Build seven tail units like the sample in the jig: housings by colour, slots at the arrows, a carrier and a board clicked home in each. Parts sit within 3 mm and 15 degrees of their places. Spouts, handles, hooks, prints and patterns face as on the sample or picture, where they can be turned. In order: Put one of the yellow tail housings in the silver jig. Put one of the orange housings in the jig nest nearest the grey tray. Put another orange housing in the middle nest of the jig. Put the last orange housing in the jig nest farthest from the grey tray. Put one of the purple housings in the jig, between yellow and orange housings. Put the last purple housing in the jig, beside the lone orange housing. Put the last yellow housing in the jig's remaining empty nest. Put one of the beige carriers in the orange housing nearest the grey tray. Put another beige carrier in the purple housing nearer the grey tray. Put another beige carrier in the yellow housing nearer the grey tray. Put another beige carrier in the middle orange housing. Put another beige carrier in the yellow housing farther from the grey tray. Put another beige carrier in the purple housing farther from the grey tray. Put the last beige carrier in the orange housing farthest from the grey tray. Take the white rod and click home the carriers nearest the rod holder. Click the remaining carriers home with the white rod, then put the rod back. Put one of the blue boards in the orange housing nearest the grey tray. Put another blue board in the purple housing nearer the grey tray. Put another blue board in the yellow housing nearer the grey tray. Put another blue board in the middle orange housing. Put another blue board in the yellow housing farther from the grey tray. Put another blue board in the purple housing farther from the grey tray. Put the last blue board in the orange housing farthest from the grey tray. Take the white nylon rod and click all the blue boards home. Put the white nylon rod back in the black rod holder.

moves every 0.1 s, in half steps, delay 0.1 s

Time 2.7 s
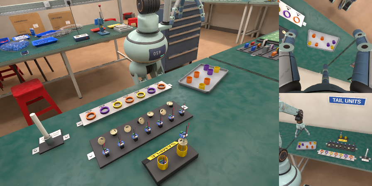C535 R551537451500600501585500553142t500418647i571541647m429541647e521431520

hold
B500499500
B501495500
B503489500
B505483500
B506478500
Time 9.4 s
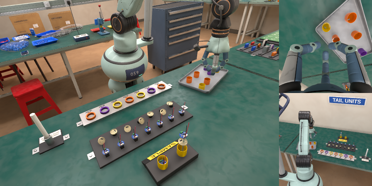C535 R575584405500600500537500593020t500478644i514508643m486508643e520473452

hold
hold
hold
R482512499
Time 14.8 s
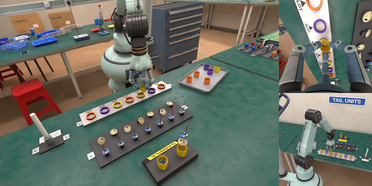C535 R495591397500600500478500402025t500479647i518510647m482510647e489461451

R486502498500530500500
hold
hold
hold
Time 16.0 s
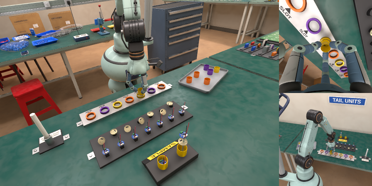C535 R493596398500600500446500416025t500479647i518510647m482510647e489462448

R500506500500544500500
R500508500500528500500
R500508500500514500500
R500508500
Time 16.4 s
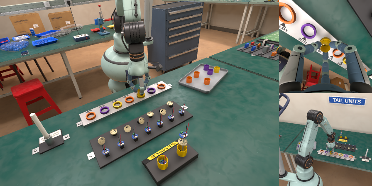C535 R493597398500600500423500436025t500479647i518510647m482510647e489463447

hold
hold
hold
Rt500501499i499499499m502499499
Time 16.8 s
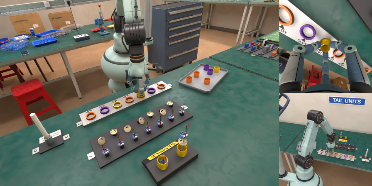C535 R493598398500600500422500438025t500479647i518510647m482510647e489464446

Rt500501500i499500500m501500500
Rt500498500i502501500m498501500
Rt500495500i504502500m496502500
Rt500493500i506503500m494503500
Rt500495500
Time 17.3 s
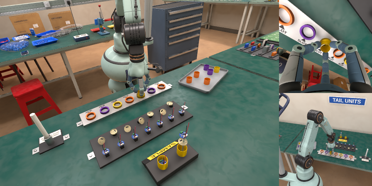C535 R493598398500600500422500437029t500477647i519511647m481511647e489464446

Ri503502500m497502500
hold
hold
Ri499500500
R500490500m501500500
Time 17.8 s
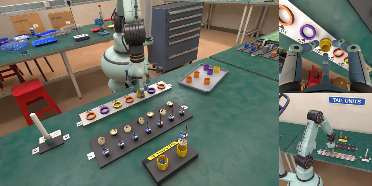C535 R493598398500600500422500437039t500472647i524514647m476514647e489464446

R500472500500502500500
R517468507500510500500
R546476516500522498500
R574488530500534498500
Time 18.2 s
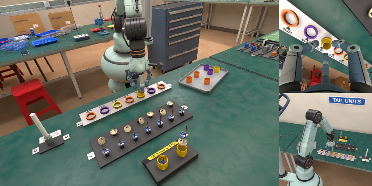C535 R496593399500600500419500442038t500472647i523514647m477514647e489461450

R598494540500542500500
R613498545502548500500
R622498548502554498500
R624498549502556498500
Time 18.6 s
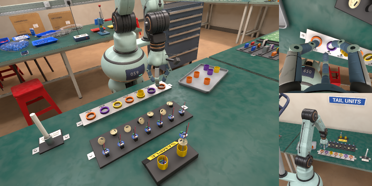C535 R517592407500600500404500471038t500472647i523514647m477514647e495460455

R625498551502556498500
R620496550500556498500
R605496542500552498500
R585498534502546498500
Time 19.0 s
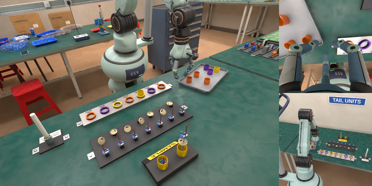C535 R543591418499600499401499512038t500472647i523514647m477514647e505461458

R563502525502540498500
R539504515502528498500
hold
R502500502
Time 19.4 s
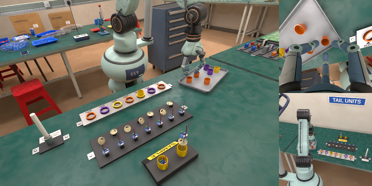C535 R555591422500600500407500537038t500472647i523514647m477514647e511463459

hold
hold
R500518498
R500534498
R500536498
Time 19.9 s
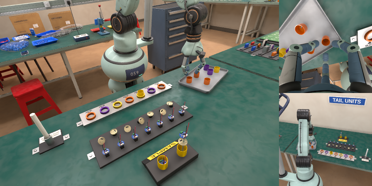C535 R555594422500600500407500536038t500472647i523514647m477514647e513465458

R500530498
R498522500
R500514500
R500508500
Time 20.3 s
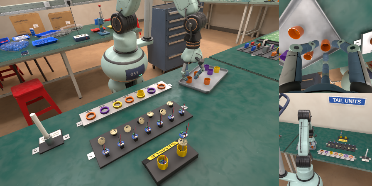C535 R555599422500600500407500536038t500472647i523514647m477514647e515467456

hold
hold
Rt500506500i495497500m505497500
hold
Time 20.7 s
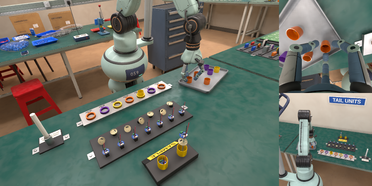C535 R555600422500600500407500536038t500473647i523514647m477514647e515468455

Rt500506500i495497500m505497500
Rt500506500i495497500m505496500
Rt500506500i495497500m505496500
Rt500502499i498498499m502498499
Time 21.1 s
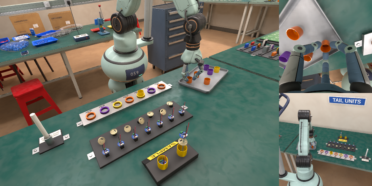C535 R555600422500600500407500536025t500480648i518511648m482511648e515468455

Rt500503498i496497497m504498497
hold
Ri496498498m504498498
Rt500503499i497498499
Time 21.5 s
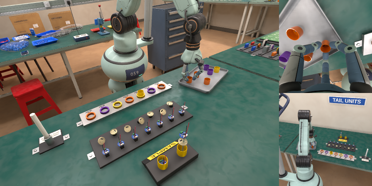C535 R555600422500600500407500536024t500480647i517510647m482511647e515468455

hold
R500496500
R500482500
R496466499500496500500
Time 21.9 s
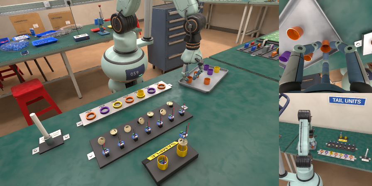C535 R555599422500600500407500536025t500480647i518510647m483511647e515467456

R472468493500474500500
R443478486500450500500
R413488477498428502500
R394494472498414502500
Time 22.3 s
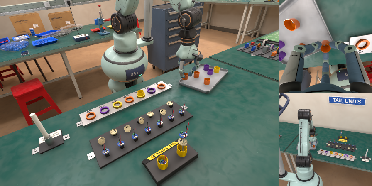C535 R547594420501600500401501511025t500480647i518510647m483511647e509463458

R391496470500408502500
R398496473500408502500
R421500479498418502500
R447502485498434500500
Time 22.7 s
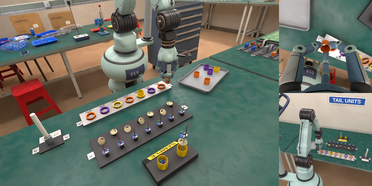C535 R524593414500600500415501447025t500480647i518510647m483511647e500460458

R472502491500460502500
R491500497500486502500
Ri496499499m503497499
hold
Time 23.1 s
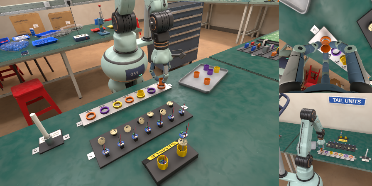C535 R519593413500600500430500428025t500480647i518510647m483511647e497459457

R500502500
R498508500
R498514500500498500500
R498514500500488500500
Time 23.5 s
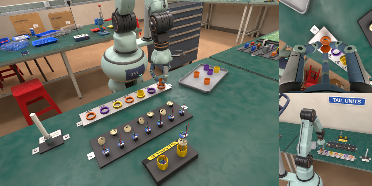C535 R519594413500600500430500428025t500480647i517511647m482510647e497459457

R500510500500476500500
R500508500500460500500
R500506500500448500500
R500506500500456500500
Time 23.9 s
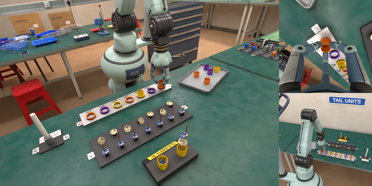C535 R519596413500600500449500414025t500480647i517511647m482510647e498461455

R500508500500472500500
R500508500500486500500i497497498m504498498
R500508500
hold
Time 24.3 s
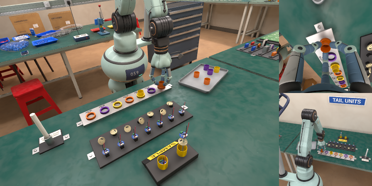C535 R519598413500600500466500406025t500480647i517511647m482510647e499462454

hold
hold
Rt500501499i499499499m502499499
Rt500501500i499500500m500500501
Rt500498500i502501500m498501500
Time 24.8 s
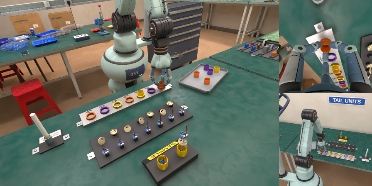C535 R519598413500600500465500406025t500479647i518511647m482511647e499462454

Rt500496500i504502500m496502500
Rt500493500i506503500m494503499
Rm496502500
Rt500497500i503501500
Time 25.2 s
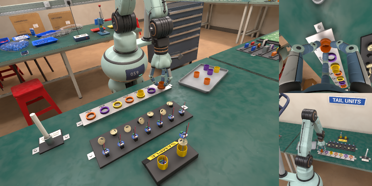C535 R519598413500600500465500406033t500476647i521512647m479512647e499462454

hold
hold
hold
R500490500
R500476500
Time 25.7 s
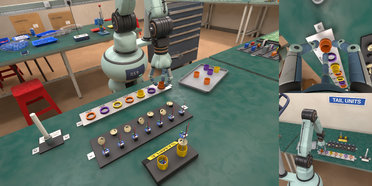C535 R519598413500600500465500406038t500473647i523513647m476514647e499462454

R512470500500496500500
R535476502500490500500
R562484503500484500500
R584492504500480500500
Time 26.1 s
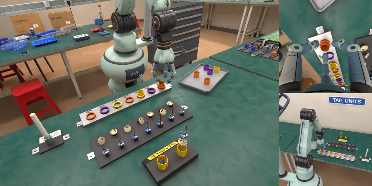C535 R524593413500600500470500405038t500473647i523513647m476514647e498460457

R598498505500476500500
R613500507500472500500
R619498506500472500500
R621496505500472498500
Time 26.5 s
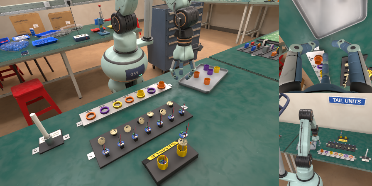C535 R546592414499600500489500401038t500473647i523513647m476514647e507463456

R613496507502472498500
R594498506502474498500
R576500503500476498500
R555502502500480498500
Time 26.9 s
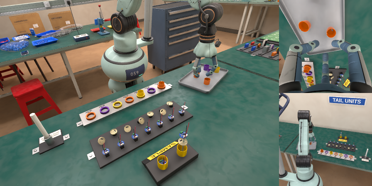C535 R570591415499600500511500401038t500473647i524513647m476514647e520471455

R535502502500486498500
hold
hold
hold
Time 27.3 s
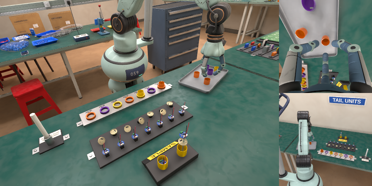C535 R575592415500600500517500401038t500473647i524513647m476514647e522472454

hold
R502518500
R502534502
R502536502
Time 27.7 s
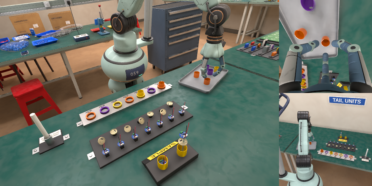C535 R575594415500600500517500401038t500473647i524513647m476514647e522473454

R500528500
R498522500
R500516500
R500508500
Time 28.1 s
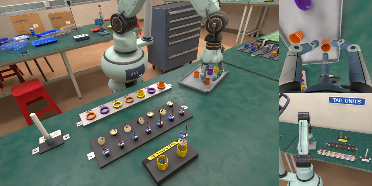C535 R575600416500600500517500401038t500473647i524513647m476514647e525476452

hold
hold
Rt500506500i495497500m505497500
hold
Rt500506500m505497500
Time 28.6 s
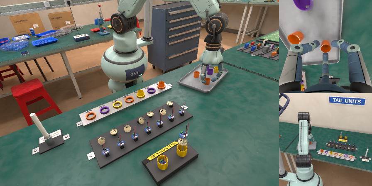C535 R575601415500600500517500401034t500475647i522512647m478513647e525476452

Rt500506500i495497500m505497500
Rt500506500i495497500m505497500
Rt500502499i499499499m502499499
Rt500503498i496498498m504497498
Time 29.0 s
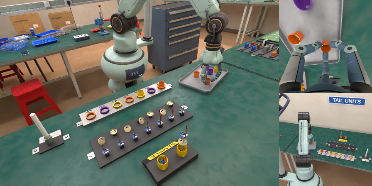C535 R575600416500600500517500401025t500481648i518510648m482510648e525476452

hold
Rm504498498
hold
hold
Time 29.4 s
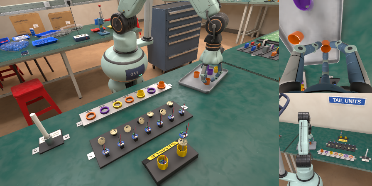C535 R575601416500600500517500401025t500480647i518510647m482510647e525476452

R500484500
R496468499500498500500
R479466494500486500500
R455474488500472502500
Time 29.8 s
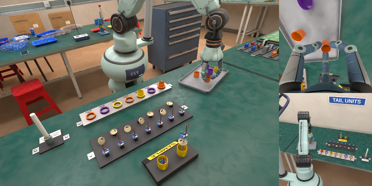C535 R574596415500600500519500402025t500480647i518510647m482511647e524475453

R429482480500460502500
R408490475500450500500
R394494472500442500500
R383494468498436502500
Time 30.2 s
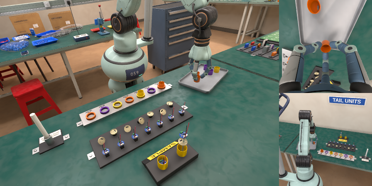C535 R558593411501600500549500413025t500481647i518510647m482511647e515469453

R378494467498432502500
R376494467500428502500
R376494467500424502500
R378494467498424502500
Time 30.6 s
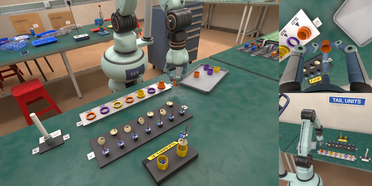C535 R531592404501600500586500449025t500481647i518510647m482511647e503464453

R376494467498424502500
R374494467500424502500
R378494467500428502500
R381496468498432502500
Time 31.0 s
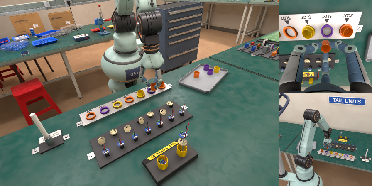C535 R502590396501600501600499509024t500481647i518510647m482511647e491461451

R391500470498436502500
R408504474499442504500
R436512481499450504500
R461520488500460502500
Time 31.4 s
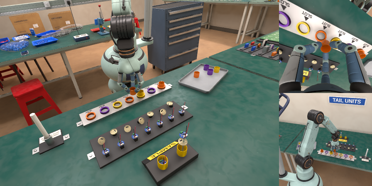C535 R482591391500600500586500550024t500481647i518510647m482511647e484462447

R481514495500476502500
R494506499
hold
R502500500
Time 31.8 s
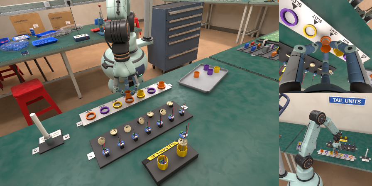C535 R479593390500600500580500559024t500481647i518510647m482511647e483463445

hold
hold
R500510500
R502518500500496498500
R502518498500488498500
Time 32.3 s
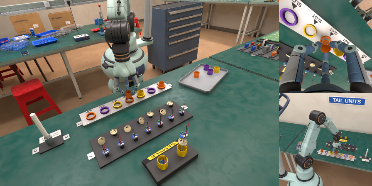C535 R479594390500600500581500559024t500481647i518510647m482511647e484464445

R500512500500476500500
R500508500498460500500
R500506500498448500500
R500506500500456500500
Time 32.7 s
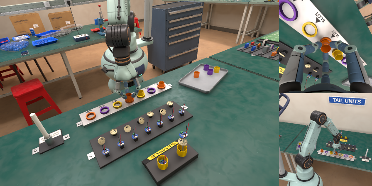C535 R480597390500600500568500573024t500481647i518510647m482510647e484465443

R500508500500472500500
R500508500500486500500
R500506500
R500504500
